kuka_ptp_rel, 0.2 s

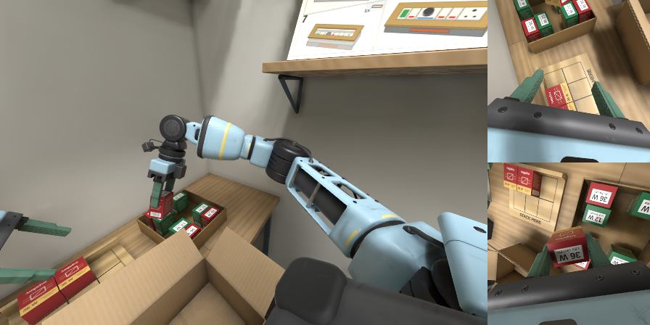R joints 121 38 -78 74 106 -88 2, 613 -197 170, 3 40 -92, 59 -75 -31, 53. L joints 118 18 -79 57 -61 78 -79, 628 24 157, -10 -65 -76, -91 37 -20, 84. Torso joints 389. Base. Camera 181 -69 474, 59 -68 -44, -75 -66 0

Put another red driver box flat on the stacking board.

R: PTP_REL {A1 -1.42, A2 -1.76, A3 2.75, A4 -1.04, A5 3.30, A6 -0.26, A7 -5.40}
R: GRIP(45.3)
L: PTP_REL {A1 -0.98, A2 0.69, A3 2.83, A4 -0.04, A5 2.48, A6 1.91, A7 -6.48}
